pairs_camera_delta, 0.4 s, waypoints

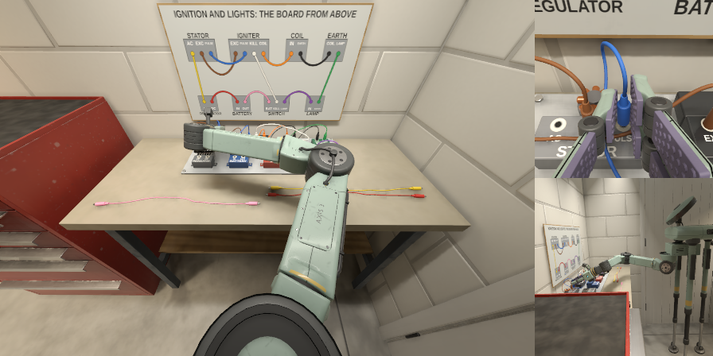R -195 -189 735, 1 -30 95, 100 0 -1, 11. Base. Head 0 43. Camera 440, 0 -73 -68

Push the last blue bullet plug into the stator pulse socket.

position x=-1 y=+12 z=+9 rotation rx=-0.2 ry=-0.3 rz=+0.0 grip=-10 | base forward=+0 left=+0 turn_left=+0.0
